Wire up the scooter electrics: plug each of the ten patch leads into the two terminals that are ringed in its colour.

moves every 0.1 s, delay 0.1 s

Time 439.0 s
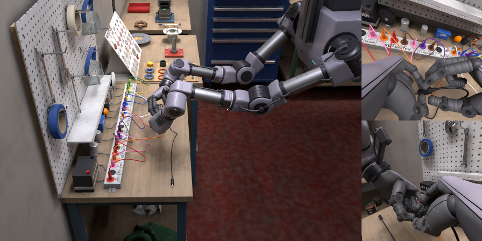C534 R474715574518567428417471453015t515532624i522561625m505562625r489540566l473538559e565694630 L475721572520562576584449520001t515466608i522445609m505455562r488457555l472460551e568681549

R500500500t500504500i500495500m500495500
Rt500504500i499495500m500495500
Rt500502500i500499500m500495500
Rt500503499i500497499m500499499
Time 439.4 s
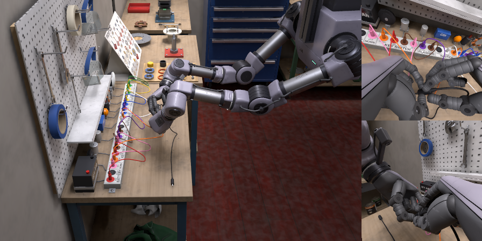C534 R474715574517567428417471453006t515535625i521556626m505556626r489540566l473538559e565694630 L475721572520562576584449520001t515466608i522445609m505455562r488457555l472460551e568681549

Rt501510496i500494497m500497497r500500498l500500498
Rt501515495i499492497m500495497r500500497
Rl500500497
Rm500494498r500500497
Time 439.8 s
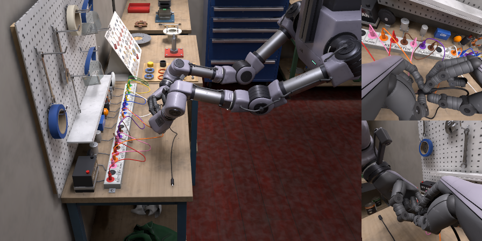C534 R474715574517567428417471453004t515537624i521556625m505556625r489540564l473538558e565694630 L475721572520562576584449520001t515466608i522445609m505455562r488457555l472460551e568681549

Ri499492497r500500497l500500498
Rm500493497l500500498
R500500499r500500497l500500498
hold
